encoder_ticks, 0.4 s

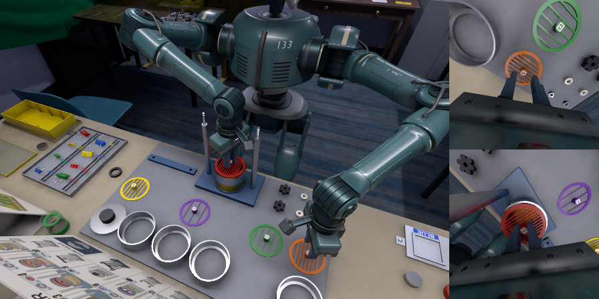R joints 114 11 -115 103 -71 66 16, 389 3 114, 0 0 -100, 92 -39 0, 14. L joints 101 44 -117 83 -79 72 -31, 526 279 62, 0 0 -100, -92 -39 0, 30. Torso joints 348. Base. Camera 859 208 672, -64 -30 -70, -41 91 -2
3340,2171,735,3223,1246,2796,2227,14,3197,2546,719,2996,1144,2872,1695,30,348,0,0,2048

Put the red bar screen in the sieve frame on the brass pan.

3315,2162,714,3221,1217,2772,2238,0,3197,2546,719,2996,1144,2872,1695,31,348,0,0,2048
